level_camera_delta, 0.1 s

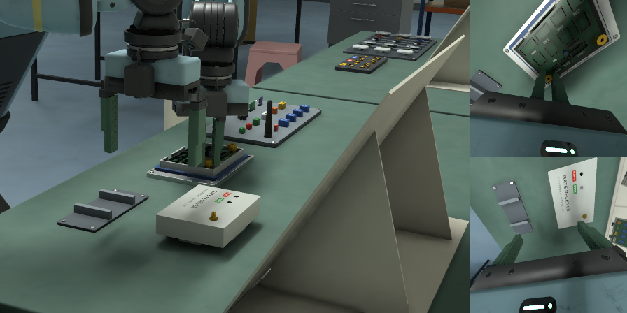R -92 298 959, 1 100 0, 92 -1 -38, 109. L -25 375 1175, 0 100 -1, 97 0 25, 14. Base. Camera 412, 1 30 95, 100 -5 0

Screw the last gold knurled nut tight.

R500500500 L500500500500500500515 B500500500
